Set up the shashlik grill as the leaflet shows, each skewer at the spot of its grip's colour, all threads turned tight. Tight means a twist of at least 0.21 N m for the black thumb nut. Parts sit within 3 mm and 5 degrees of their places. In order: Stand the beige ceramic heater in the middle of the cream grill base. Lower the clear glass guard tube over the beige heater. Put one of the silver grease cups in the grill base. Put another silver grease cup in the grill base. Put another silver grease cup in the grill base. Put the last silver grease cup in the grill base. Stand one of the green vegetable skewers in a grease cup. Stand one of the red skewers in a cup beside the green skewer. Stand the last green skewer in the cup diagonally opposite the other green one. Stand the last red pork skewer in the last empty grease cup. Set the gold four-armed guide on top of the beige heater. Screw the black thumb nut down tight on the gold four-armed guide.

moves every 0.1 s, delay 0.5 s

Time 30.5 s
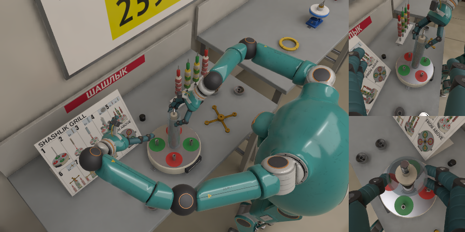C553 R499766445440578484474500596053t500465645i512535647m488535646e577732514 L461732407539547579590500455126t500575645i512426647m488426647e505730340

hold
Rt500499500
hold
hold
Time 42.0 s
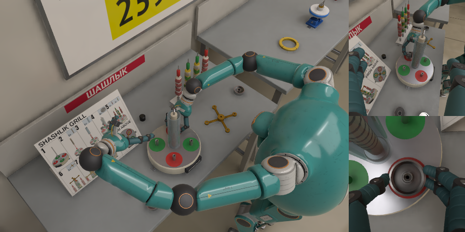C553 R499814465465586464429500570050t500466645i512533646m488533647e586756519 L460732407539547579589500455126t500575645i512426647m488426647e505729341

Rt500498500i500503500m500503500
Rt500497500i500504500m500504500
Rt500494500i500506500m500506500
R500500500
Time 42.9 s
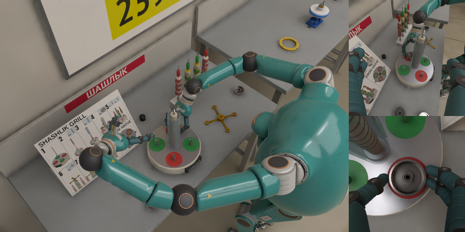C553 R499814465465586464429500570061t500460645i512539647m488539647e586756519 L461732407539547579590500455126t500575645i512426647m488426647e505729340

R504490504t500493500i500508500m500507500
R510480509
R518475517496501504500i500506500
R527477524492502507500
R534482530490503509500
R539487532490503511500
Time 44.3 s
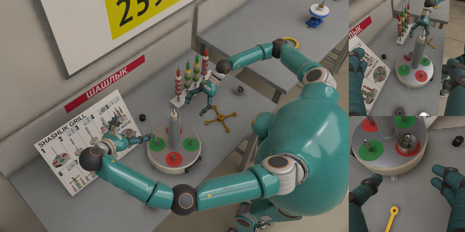C553 R528799488442565451435500576079t500451645i512547647m488548647e631755543 L461732407539547579590500455126t500575645i512426647m488426647e505729340

R543503528500506499500
R544505529501507498500
R542507529503507496500
R542509529504507493500
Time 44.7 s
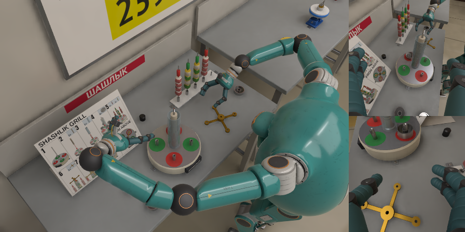C553 R547799502434558452441500581079t500451645i512547647m488548647e656750544 L460732407539547579590500455126t500575645i512426647m488426647e505729341

R541510530504508491500e516456490
R539512530504508490500
R538515530505509488500
R536518531506509487500
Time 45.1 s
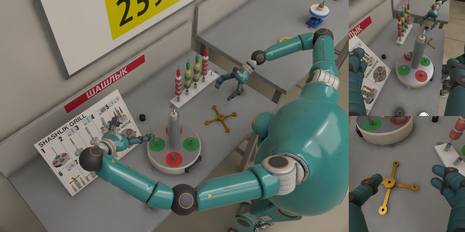C553 R565801514431561460450500587079t500451645i512547647m488548647e674738541 L461732407539547579589500455126t500575645i512426647m488426647e505729341

R532518531505508486500
R527518529505508487500
R520515523504506489500
R513510516502504493500
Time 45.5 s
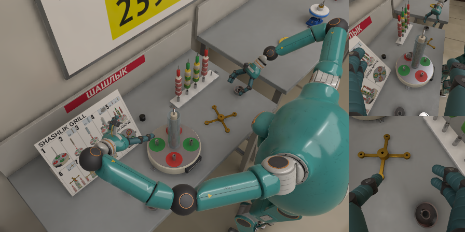C553 R583807528437573473461500592079t500451645i512547647m488548647e679720537 L460732407539547579590500455126t500575645i512426647m488426647e505729341

R506505508501502496500
R502502502
R500500500
hold
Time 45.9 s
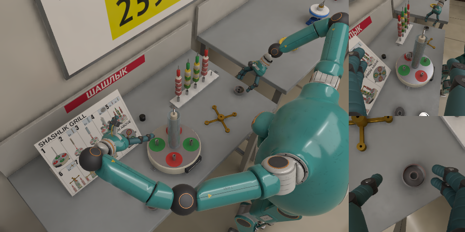C553 R594815540449585485471500596079t500451645i512547647m488548647e679715536 L460732407539547579590500455126t500575645i512426647m488426647e505729341

R499501500t500505500i500496500m500496500
R495509499t500504500i500498500m500498500
R491517498t500508500i500495500m500495500
R489521498500501500500t500501500i500499500m500499500
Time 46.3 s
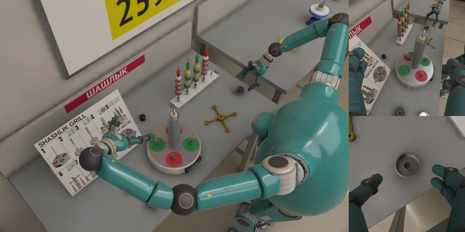C553 R596816542452587487473500596079t500451645i512547647m488548647e679716536 L460732407539547579589500455126t500575645i512426647m488426647e505729341

R488522498t500506500i500494500m500494500
R489520497t500498500i500499500m500499500
R491515497
R495508499t500497500
hold
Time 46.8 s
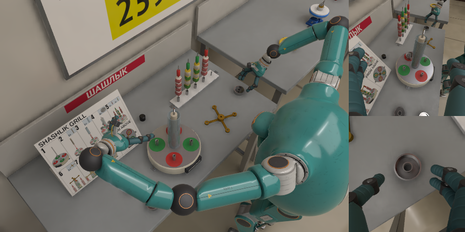C553 R594821541452587486473500596070t500457645i512544647m488544647e679726538 L460732407539547579590500455126t500575645i512426647m488426647e505729341

hold
hold
Rt500505500i500495500m500495500
hold
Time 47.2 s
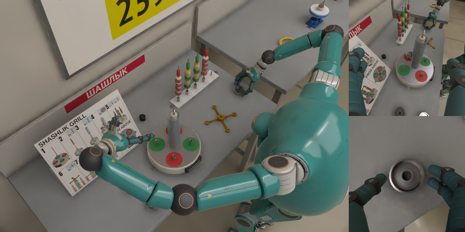C553 R589828540452587486474501596068t500457645i512542647m488542647e678736540 L460732407539547579589500455126t500575645i512426647m488426647e505729341

Rt500505500i500495500m500495500
Rt500505500i500495500m500495500
Rt500505500i500495500m500495500
Rt500505500i500495500m500495500
Rt500505500i500495500m500495500
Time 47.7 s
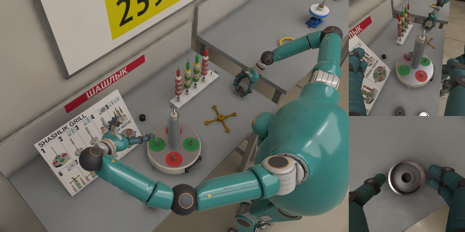C553 R589828540452587487474500596063t500459645i512540647m488540647e678736540 L460732407539547579590500455126t500575645i512426647m488426647e505729341

Rt500501500i500499500m500499500
Rt500505499i500496499m500496499
Rt500511498i500492499m500492499
Rt500514497i500490498m500490498
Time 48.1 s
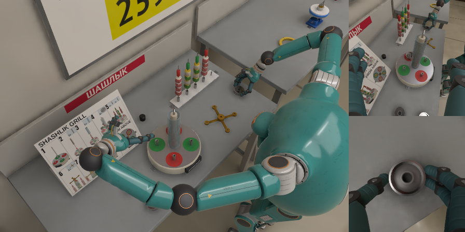C553 R589828540452587487474500596051t500465645i512534647m488534647e678736539 L460732407539547579589500455126t500575645i512426647m488426647e505729341

Rm500490498
Rt500514497i500489498m500489498
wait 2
R499489498
R495477494
R485471484501499500500
R475472473
R469476467
R466479464
R465481462500499501500
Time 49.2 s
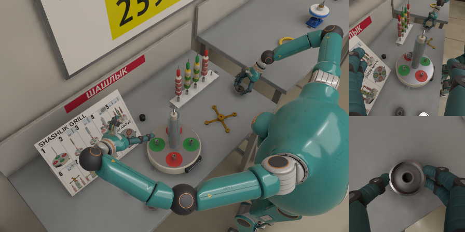C553 R588824539452587487474500597050t500466645i512533646m488533647e678732539 L461732407539547579589500455126t500575645i512426647m488426647e505729341

R465482461
R465484460
R466485459
R466486459
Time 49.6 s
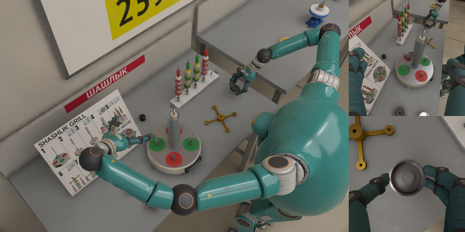C553 R576813526452587487473500596050t500466645i512533646m488533647e673736542 L460732407539547579589500455126t500575645i512426647m488426647e505729341

R467487458
R467488457
R468489457
R468490456
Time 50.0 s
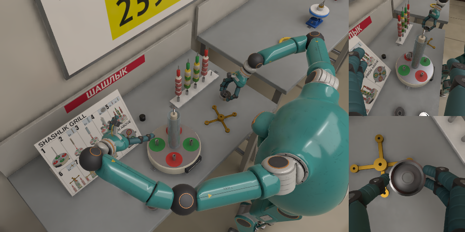C553 R561806509452587486472499596050t500466645i512533646m488533647e658751544 L461732407539547579589500455126t500575645i512426647m488426647e505729341

R469492455
R469493454
R470495454
R471498453500501501500
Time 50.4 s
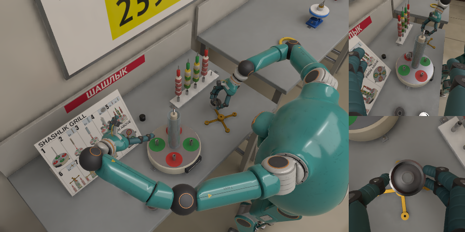C553 R547801490452587486472500596050t500466645i512533646m488533647e634762542 L461732407539547579589500455126t500575645i512426647m488426647e505729341

R473501453
R475503453
R478505457
R483506466499501500500
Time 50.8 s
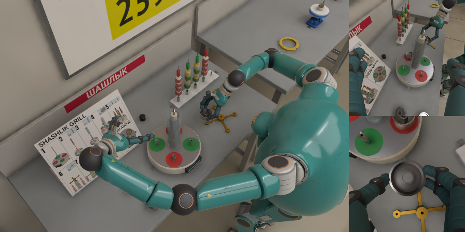C553 R533798471452587486472500596050t500466645i512533646m488533647e609766532 L461732407539547579589500455126t500575645i512426647m488426647e505729341

R489505477
R495502489
hold
R500500500
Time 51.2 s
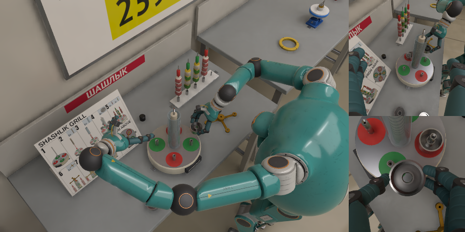C553 R522799451452587487473499596050t500466645i512533646m488533647e591768518 L460732407539547579589500455126t500575645i512426647m488426647e505729341

hold
hold
R500502500
R500505500
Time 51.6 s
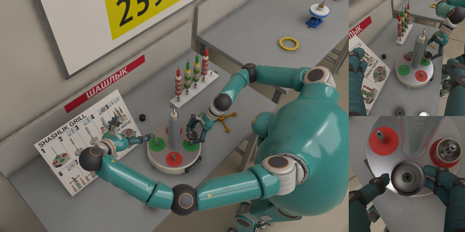C553 R519801445452587487473500596050t500466645i512533646m488533647e587769513 L461732407539547579589500455126t500575645i512426647m488426647e505729341

R500506500
R500506500
R499505500
R499505500
R500505499
R500505499
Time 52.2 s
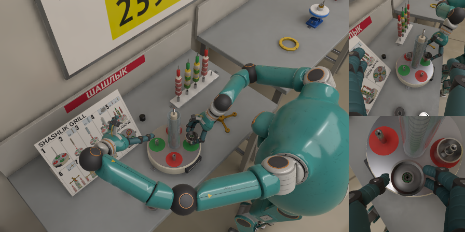C553 R519802445452587487473500596050t500466645i512533646m488533647e588770512 L460732407539547579590500455126t500575645i512426647m488426647e505729341

R500506500
R500506500
R500506501
R500505500
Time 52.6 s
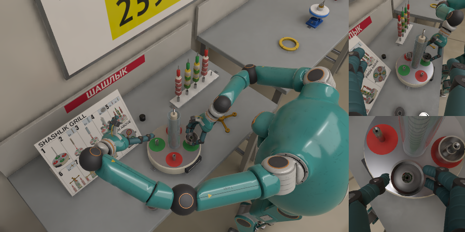C553 R519805445452586487473500596050t500466645i512533646m488533647e588771512 L460732407539547579590500455126t500575645i512426647m488426647e505729341

R500505500
R500505500
R500506500
R500506500e502506498
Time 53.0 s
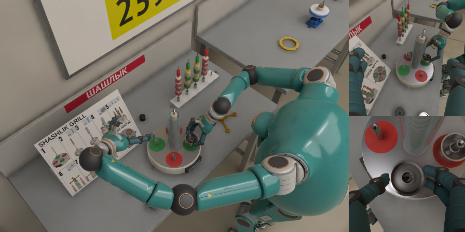C553 R519807445452586487473500596050t500466645i512533646m488533647e589772512 L460732407539547579590500455126t500575645i512426647m488426647e505729341

R500505500
R500505500
R500505500
R500506500
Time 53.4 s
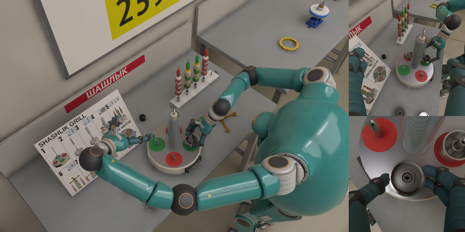C553 R519809445452587487473500596050t500466645i512533646m488533647e590773512 L460732407539547579590500455126t500575645i512426647m488426647e505729341

R500506500
R500505500
hold
hold
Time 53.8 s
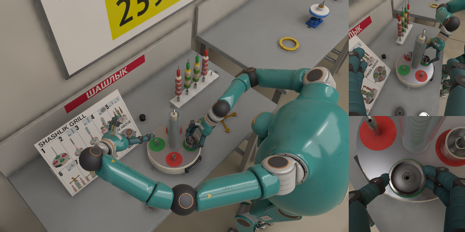C553 R519812445452586487473500596050t500466645i512533646m488533647e590775512 L461732407539547579589500455126t500575645i512426647m488426647e505729340

Rt500511498i500492499m500492499
R500501501t500504500i500497500m500497500
Rt500499500i500501500m500501500
Rt500498500i500502500m500502500
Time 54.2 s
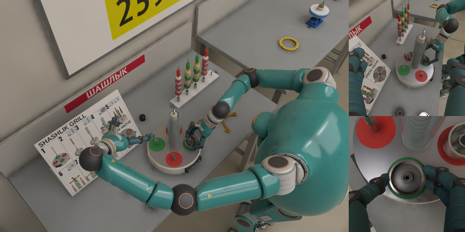C553 R519814445452586487473500596050t500466645i512533646m488533647e591776511 L461732407539547579590500455126t500575645i512426647m488426647e505729340

R500501500t500497500i500503500m500504500
R500501500t500496500i500504500m500504500
Rt500494500i500506500m500507500
Rt500496500m500508500
hold
Rm500506500
hold
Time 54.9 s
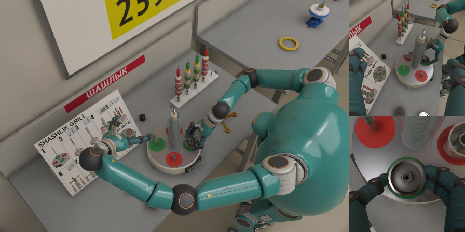C553 R519814445452587487473500596055t500463646i512536647m488535647e591776511 L460732407539547579589500455126t500575645i512426647m488426647e505730341

hold
R506490502t500495500i500504500m500506500 L499510498498497501500t500496500i500504500m500504500
R512478504500499501500m500506500 L499522496495494502500t500488500i500512500m500512500
R515465508499497503500m500502500 L499534493493491503500t500488500i500512500m500512500
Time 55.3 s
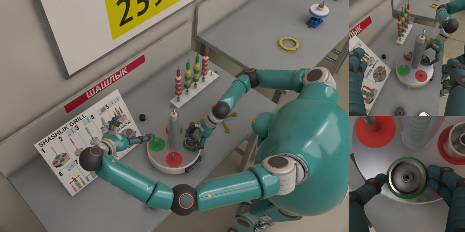C553 R519814445452586487473500596066t500458646i512541647m488542646e591776511 L461732407539547579589500455126t500575645i512426647m488426647e505729341

R516457512498494506500m500498500 L498543491492488503500t500490500i500511500m500511500
R513452517498492508500 L498548490491486503500t500493500i500511500m500511500
R510452520497491508500e518481526 L498548489490487503500t500494500i500511500m500511500
R508452521497491508500 L497548488490487502500t500495500i500510500m500510500
R507452522496492508500 L496548488490487502500t500494500i500504500m500504500
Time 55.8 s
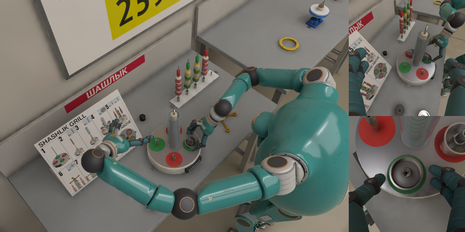C553 R522808446451586486472500596074t500455646i512544647m488548646e592773516 L460738406534551579592500461116t500567646i512434647m488434647e507733333

R505451522496492508500 L496549488490487502500t500493500i500503500m500503500
R505452522496491507500 L496549488490487501500t500501500i500502500m500502500
R505452522495491507500 L495549488491487500500t500493501i500510500m500510500e506502491
R506452523495491508500 L494548489491488500500t500497500i500501500m500501500
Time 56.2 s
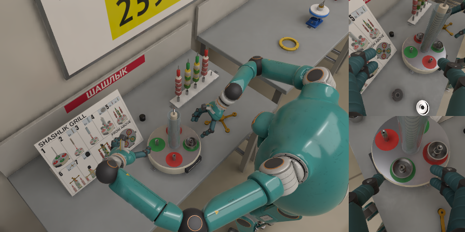C553 R527787453443579477462500592074t500454646i512544647m488546646e600764527 L459759401516563576598500479093t500558646i512447647m488447647e514737320

R506453522495491508500 L494548489491489499500t500493500i500504500m500504500
R506452522495491507500 L494548489491488499500t500499499i500496500m500496500
R505453522495492507500 L494546490491489499500
R505452522494492507500e510493504 L495543491492490499500
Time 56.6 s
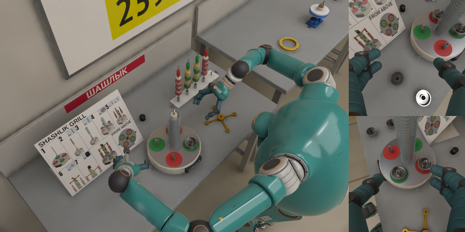C553 R530766462438570465450500587074t500454646i512544647m488546646e610755537 L456781396501574567600500499085t500553646i512452647m488452647e518738315

R506454521494491506500e505496502 L496532493494492499500
R506458519494492506500 L497521495496495499500
R505467514496494505500 L499511497498497500500
R503478510497496503500 L500503499
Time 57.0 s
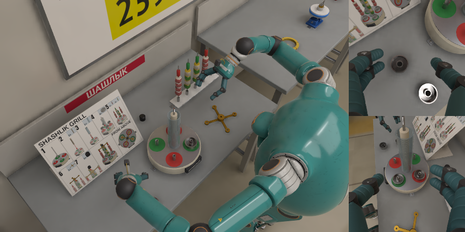C553 R532745472436560452440500580074t500454646i512544647m488546646e618749541 L453801391491582556599500516077t500548646i512454647m488454647e518742315

R501488505
hold
hold
hold
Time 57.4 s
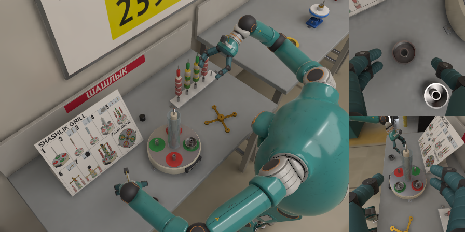C553 R535726480437549440431500572074t500454646i512544647m488546646e619746542 L452814388487587548597500526079t500549646i512452647m488452647e517746316

hold
L500508504t500495500i500503500m500503500
L499516508i500504500m500504500
L499521511t500496500
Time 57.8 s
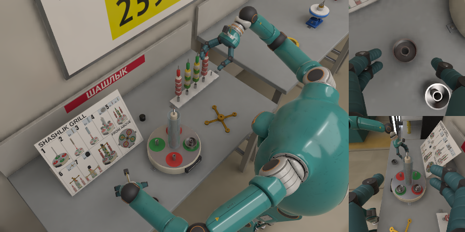C553 R535721482438547437429500570074t500454646i512544647m488546646e619746542 L452814387487587548596500527079t500549646i512452647m488452647e518745316

L497520511
L498517509t500490499i500508499m500508499
L498513507t500497500i500502500m500502500
L499507504t500502500
hold
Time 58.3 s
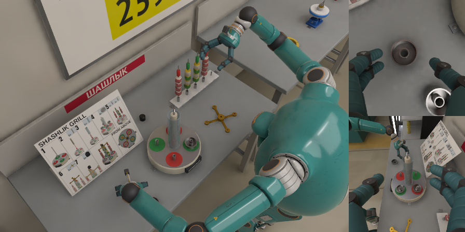C553 R535721482438547437429500570074t500454646i512544647m488546646e619746542 L451820390487587548596500527072t500544646i512455647m488455647e516749319

L500500500i500498500m500498500
hold
Lt500496500i500504500m500504500
Lt500495500
